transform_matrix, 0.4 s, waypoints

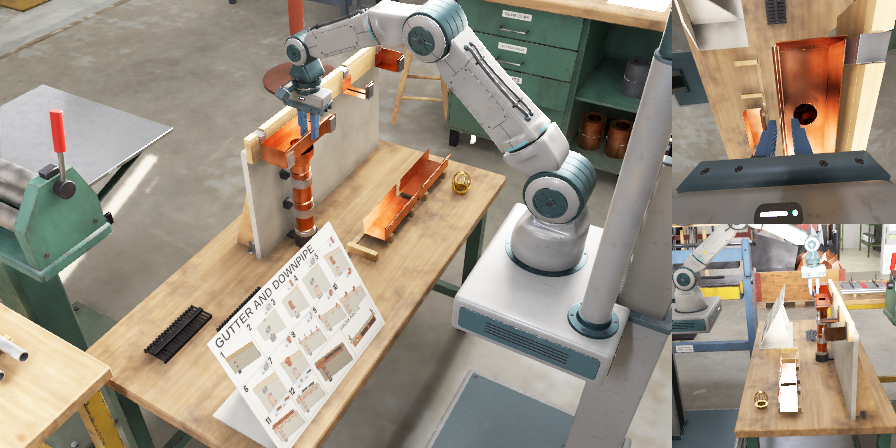R 676 -48 367, 3 0 -100, 100 0 3, 20. Base. Camera -133 1072 1211, 43 -64 -64, -85 -53 -4
matrix: 0.000 1.000 0.025 0.676 1.000 0.000 -0.005 -0.048 -0.005 0.025 -1.000 0.367; gripper: 0.020
base: 0.000 0.000 0.000

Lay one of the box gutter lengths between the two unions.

matrix: 0.001 1.000 0.024 0.641 1.000 -0.001 -0.005 -0.074 -0.005 0.024 -1.000 0.393; gripper: 0.030
